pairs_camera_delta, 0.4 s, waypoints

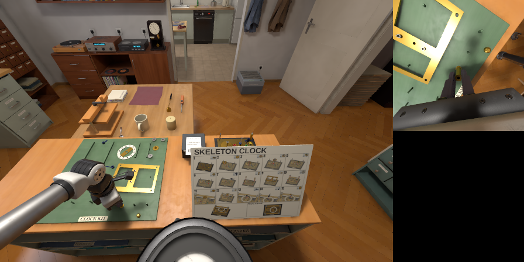R -304 273 581, 0 70 71, 66 53 -52, 15. Base. Camera 662, 0 -70 -71

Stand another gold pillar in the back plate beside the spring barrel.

position x=+10 y=-60 z=-46 rotation rx=+0.1 ry=+0.0 rz=+0.1 grip=-15 | base forward=+0 left=+0 turn_left=+0.0
